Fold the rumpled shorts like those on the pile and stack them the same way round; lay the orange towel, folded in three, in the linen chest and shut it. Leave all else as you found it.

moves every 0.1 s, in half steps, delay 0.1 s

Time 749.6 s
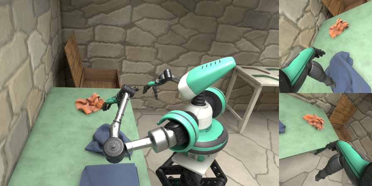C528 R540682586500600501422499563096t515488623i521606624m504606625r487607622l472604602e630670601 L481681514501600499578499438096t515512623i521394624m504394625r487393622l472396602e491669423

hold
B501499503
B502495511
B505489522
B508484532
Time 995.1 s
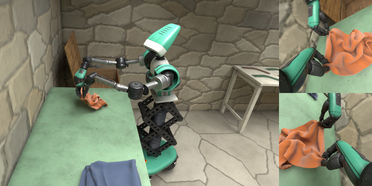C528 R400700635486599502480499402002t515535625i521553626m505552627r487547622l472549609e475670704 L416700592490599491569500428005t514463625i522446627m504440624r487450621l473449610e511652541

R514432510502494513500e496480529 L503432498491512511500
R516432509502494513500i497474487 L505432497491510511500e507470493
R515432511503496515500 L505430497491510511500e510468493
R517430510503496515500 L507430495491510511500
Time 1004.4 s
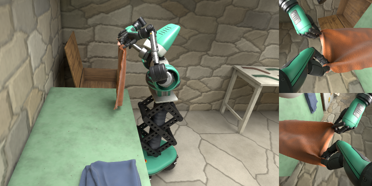C528 R475604650423564505493500400002t515536625i522553627m505552627r487547622l472549609e484623730 L484604606431564466545500410004t515462625i522446627m503441624r487450621l473449610e541615531

hold
hold
hold
hold
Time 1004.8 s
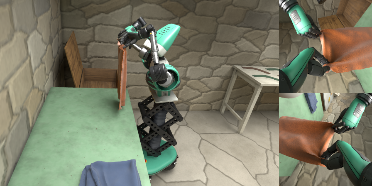C528 R475604650423564505493500400002t515536625i522553627m505552627r487547622l472549609e484623730 L484604606431564466545500410004t515462625i522446627m503441624r487450621l473449610e541615531

hold
hold
hold
hold
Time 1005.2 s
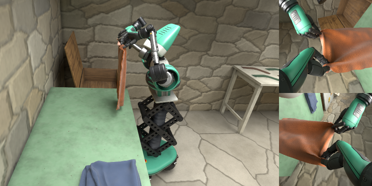C528 R475604650423564505493500400002t515536625i522553627m505552627r487547622l472549609e484623730 L484604606431564466545500410004t515462625i522446627m503441624r487450621l473449610e541615531

hold
hold
hold
hold
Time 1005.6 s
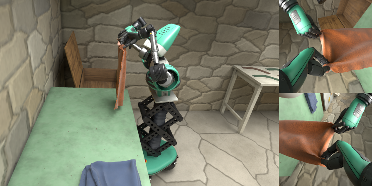C528 R475604650423564505493500400002t515536625i522553627m505552627r487547622l472549609e484623730 L484604606431564466545500410004t515462625i522446627m503441624r487450621l473449610e541615531

hold
hold
hold
hold
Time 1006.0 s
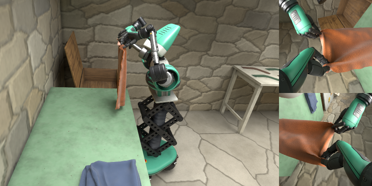C528 R475604650423564505493500400002t515536625i522553627m505552627r487547622l472549609e484623730 L484604606431564466545500410004t515462625i522446627m503441624r487450621l473449610e541615531

hold
hold
hold
hold
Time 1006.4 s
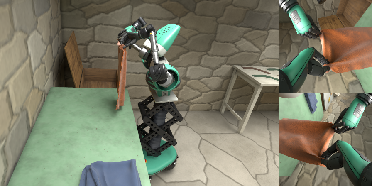C528 R475604650423564505493500400002t515536625i522553627m505552627r487547622l472549609e484623730 L484604606431564466545500410004t515462625i522446627m503441624r487450621l473449610e541615531

hold
hold
hold
hold
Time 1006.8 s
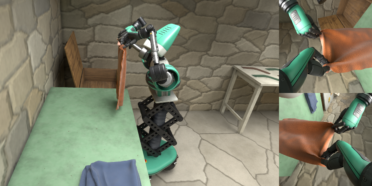C528 R475604650423564505493500400002t515536625i522553627m505552627r487547622l472549609e484623730 L484604606431564466545500410004t515462625i522446627m503441624r487450621l473449610e541615531

hold
hold
hold
hold
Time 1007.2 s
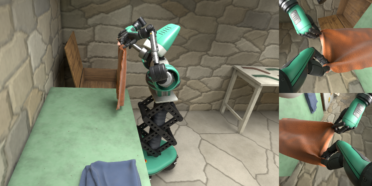C528 R475604650423564505493500400002t515536625i522553627m505552627r487547622l472549609e484623730 L484604606431564466545500410004t515462625i522446627m503441624r487450621l473449610e541615531

hold
hold
hold
hold
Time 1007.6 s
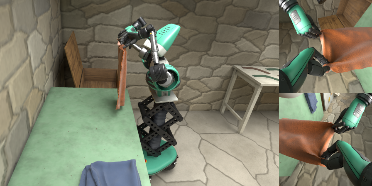C528 R475604650423564505493500400002t515536625i522553627m505552627r487547622l472549609e484623730 L484604606431564466545500410004t515462625i522446627m503441624r487450621l473449610e541615531

hold
hold
hold
hold
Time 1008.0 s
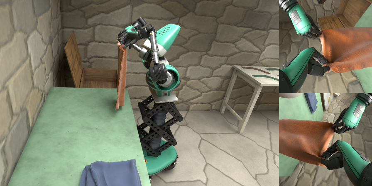C528 R475604650423564505493500400002t515536625i522553627m505552627r487547622l472549609e484623730 L484604606431564466545500410004t515462625i522446627m503441624r487450621l473449610e541615531

hold
hold
hold
hold
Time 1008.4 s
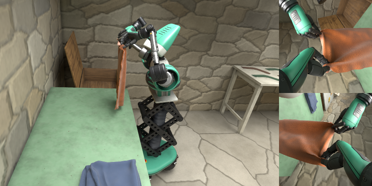C528 R475604650423564505493500400002t515536625i522553627m505552627r487547622l472549609e484623730 L484604606431564466545500410004t515462625i522446627m503441624r487450621l473449610e541615531

hold
R488498496501500502500 L485498496498498501500
R471498491502500503500 L469498490498498504500
R452498484501500504500 L451498483499500506500
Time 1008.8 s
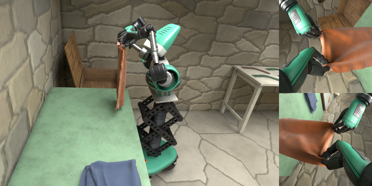C528 R474604650423563506493500400002t515536625i522553627m505552627r487547622l472549609e484623730 L482604605431564465545500411004t515462625i522446627m503441624r487450621l473449610e540615531

R439496482500498507500 L439496479497500507500
R433496481501498509500 L432496477497498507500
R433496481500500507500 L433498478497498507500e488508501
R433496481500500507500 L433498478496500508500e490506502
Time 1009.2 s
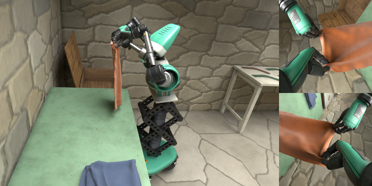C528 R459603645420559506493500400002t515536625i522553627m505552627r487547622l472549609e481626727 L467603601428560464545500411004t515462625i522446627m503441624r487450621l473449610e537617531

R435498480501500509500 L433496478496500508500
R433498481501500509500 L432498479496500508500
R431498482501500509500 L432498479496498508500
R431500482500498507500 L432498479496498508500
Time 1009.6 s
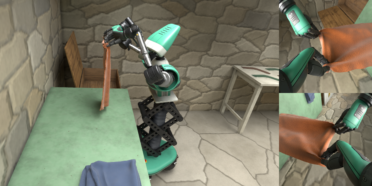C528 R446602642417555506493501400002t515536625i522553627m505552627r487547622l472549609e480628725 L455602597426555463544499410004t515462625i522446627m503441624r487450621l473449610e534619531

R431500482500498507500 L433500481496500508500
R432500484501500509500e495504489 L433500481497500510500e483506507
R432500484500500510500 L431500482499500508500e482502510
R432498487500500510500 L431500482497498507500
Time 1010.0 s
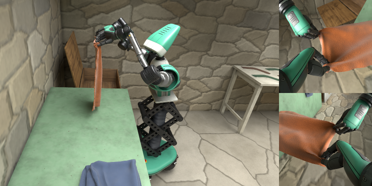C528 R430602637414550506493500400002t515536625i522553627m505552627r487547622l472549609e478629721 L439602593423550462544500410004t515462625i522446627m503441624r487450621l473449610e529620534

R430502488501500509500 L431500482496498508500
R429502486501500509500 L431502485496500508500
R431502485500500507500 L430502483496500508500
R432502487500500507500 L430502483497498510500
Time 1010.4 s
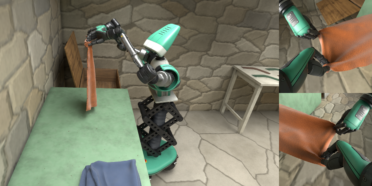C528 R417602635411546506493500400002t515536625i522553627m505552627r487547622l472549609e477631717 L426602590421546460544499410004t515462625i522446627m503441624r487450621l473449610e524621536

R430502488501498509500 L431500485499498508500
R430502488501498509500 L432502484497500507500e476498522
R430502488500500507500 L432502484497500507500
R432504487500500507500 L432502484496500508500
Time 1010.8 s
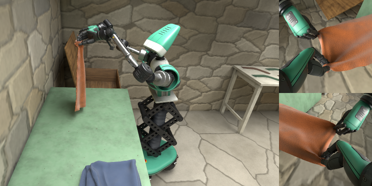C528 R403602632409542506494500400002t515536625i522553627m505552627r487547622l472549609e475631712 L411602587419542460544500410004t515462625i522446627m503441624r487450621l473449610e519622541

R430504488501500509500 L431504485496498508500
R430504488501500509500 L430504483497498507500
R432504489501500509500 L431504485497500507500
R432506489501500509500 L432506484497500510500
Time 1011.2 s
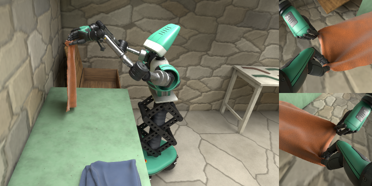C528 R388603629407537506494501400002t515536625i522553627m505552627r487547622l472549609e474631704 L397603584417537459545500410004t515462625i522446627m503441624r487450621l473449610e512622548

R433506488501500509500 L432506484497498510500
R433508488500500507500 L432510484496498508500
R433514488500500507500 L435516484
R440530491 L441530485
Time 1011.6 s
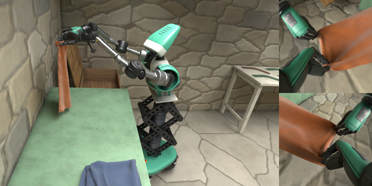C528 R373605626406533506494500400002t515536625i522553627m505552627r487547622l472549609e475629692 L382604581415532458544500410004t515462625i522446627m503441624r487450621l473449610e505624557

R451542493 L449542487
R473552497500502500500 L473550492
R500554503500502497500 L499552498502498499500e505522469
R527546510501500494500e478548569 L528546502502498496500e521514439
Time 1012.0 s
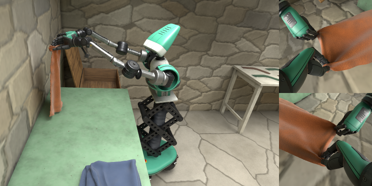C528 R365614624406532506493500400002t515536625i522553627m505552627r487547622l472549609e477629683 L374614579415532458545500410004t515462625i522446627m503441624r487450621l473449610e500627565

R549538514500500493500e483544583 L551536506504500495500
R560534516500500493500e489536581 L562532508504500495500
R562536515500500493500 L563532510503500493500
R558536516500498490500 L557534509504500492500
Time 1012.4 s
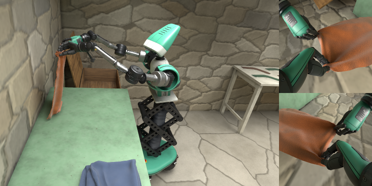C528 R376622626407536506494500400002t515536625i522553627m505552627r487547622l472549609e473639699 L385622582416536459544500410004t515462625i522446627m503441624r487450621l473449610e506631551

R555538515500498490500 L555536508506500491500
R555538515500498490500 L556538510505502489500
R555538515501498487500 L557538509505502489500
R556538514501498487500 L557538509505502489500
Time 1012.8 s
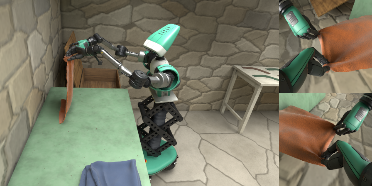C528 R389631629410544504496500400002t515536625i522553627m505552627r487547622l472549609e473646713 L398631584419544461543500410004t515462625i522446627m503441624r487450621l473449610e514634540

R556538514501498487500 L556538507505502489500
R555540515501498487500 L555540508505502489500e531508471
R552542515501498487500 L553542509505502489500e530506474
R552542515501496487500 L553542509506502488500
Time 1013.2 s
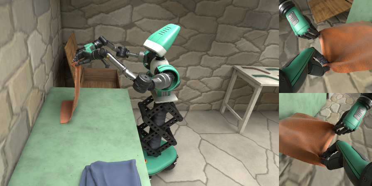C528 R402640632414551503497500400002t515536625i522553627m505552627r487547622l472549609e475651721 L410640587421550465541500409004t515462625i522446627m503441624r487450621l473449610e521637533

R552542515501496484500 L552544508507502485500
R551544513500496483500 L552544508507502485500
R551544513501496484500 L552544508505504487500
R549544514501496484500 L549546507505504487500
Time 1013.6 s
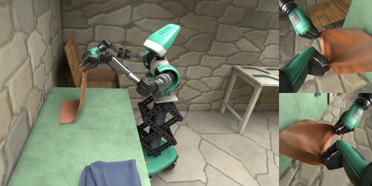C528 R411648634419559500500500400002t515536625i522553627m505552627r487547622l472549609e477654726 L420648589425558468539500408004t515462624i522446627m503441624r487450621l473449610e525639530

R548544513501498484500 L549546507507502485500
R548548513501496484500 L549546507506502484500
R547546511501496484500e515510529 L546546507504504485500
R537538511501498487500 L537538508505502489500
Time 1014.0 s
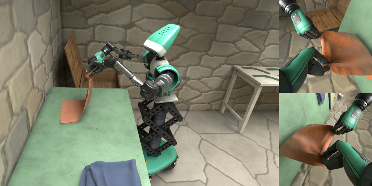C528 R422658636425567498503500400002t515536625i522553627m505552627r487547622l472549609e480658732 L431658591431567473536499407004t515462624i522446627m503441624r487450621l473449610e531642526

R526528509500498490500 L528528505504502492500
R513516505 L516516501
hold
hold
